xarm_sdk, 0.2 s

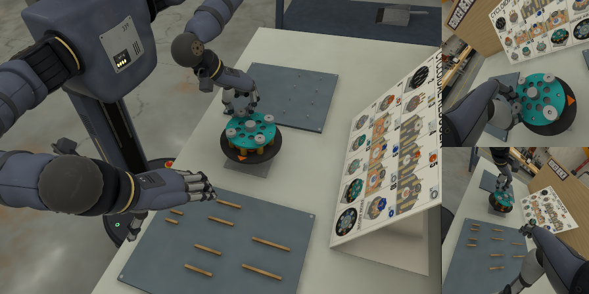R 540 -360 192, 0 0 -100, 34 94 0, 96, tips 15 -26 115, 21 119 115, 4 121 117, -12 121 113, -28 117 92. L 481 1 115, 0 0 -100, -73 -69 0, 17, tips 15 -30 124, 24 -62 125, 6 -63 125, -10 -40 63, -21 -39 57. Base. Camera 830 -571 707, -41 55 -73, 85 51 -9
right.set_servo_cartesian([539.7, -360.3, 192.0, 180.0, 0.0, 160.0])
right.set_gripper_position(850)
right.move_thumb(15.1, -26.3, 114.8)
right.move_index(21.4, 119.4, 115.2)
right.move_middle(4.0, 120.5, 116.6)
right.move_ring(-12.0, 120.6, 112.8)
right.move_little(-28.2, 117.2, 92.0)
left.set_servo_cartesian([481.2, 1.3, 115.2, 179.9, 0.2, -46.7])
left.set_gripper_position(152)
left.move_thumb(14.8, -30.4, 124.2)
left.move_index(23.9, -62.0, 125.3)
left.move_middle(6.4, -63.1, 124.9)
left.move_ring(-9.8, -39.8, 63.1)
left.move_little(-21.0, -39.5, 56.5)
base.move(0.0, 0.0, 0.0)

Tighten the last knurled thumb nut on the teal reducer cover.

right.set_servo_cartesian([539.7, -359.5, 192.2, 180.0, 0.0, 160.0])
right.move_thumb(14.9, -25.9, 114.6)
right.move_middle(4.0, 120.2, 116.5)
right.move_little(-28.0, 117.2, 91.9)
left.set_servo_cartesian([481.9, 2.3, 114.6, 179.9, 0.2, -62.6])
left.set_gripper_position(22)
left.move_thumb(15.6, -43.0, 120.8)
left.move_index(22.8, -55.8, 123.5)
left.move_middle(6.3, -58.5, 123.3)
left.move_ring(-9.8, -40.1, 61.0)
left.move_little(-20.1, -40.0, 54.6)
